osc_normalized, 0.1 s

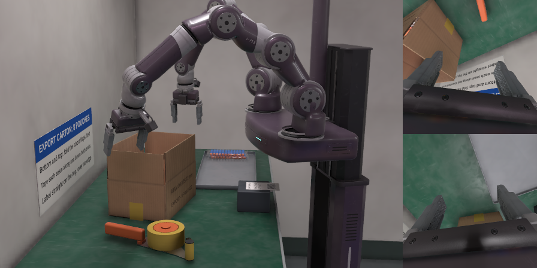R 299 -456 238, -5 -10 -99, -88 47 0, 94. L 562 107 284, 18 -38 -91, 90 43 -1, 94. Base. Camera 582 1532 658, -16 -96 -23, -99 17 0

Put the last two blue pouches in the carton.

[-0.098, -0.123, -0.050, -0.002, 0.006, -0.152, -1.00, 0.000, 0.000, 0.000, 0.000, 0.000, 0.000, -1.00, 0.000, 0.000, 0.000]
